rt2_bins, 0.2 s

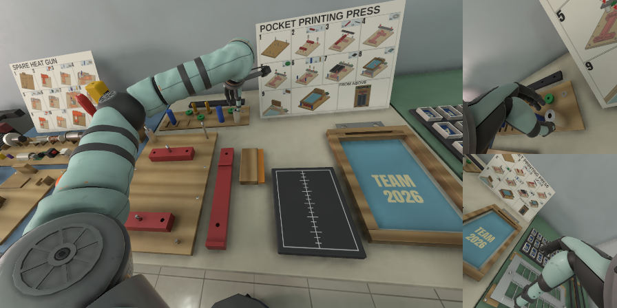R 539 -272 1085, 0 0 -100, 94 34 0, 81, tips 13 -10 103, 18 89 104, 3 90 105. L 615 392 928, 0 0 -100, -49 -87 0, 33, tips 13 -16 105, 20 -62 106, 5 -62 105. Base. Head 36 35. Camera 201 53 1253, 49 49 -72, 57 -81 -15

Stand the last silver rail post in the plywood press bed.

0 128 128 128 128 128 128 0 128 128 128 128 128 128 128 128 128 128 128 127 128 128 128 150 128 128 128 128 128 128 128 128 128 128 128 128 128 128
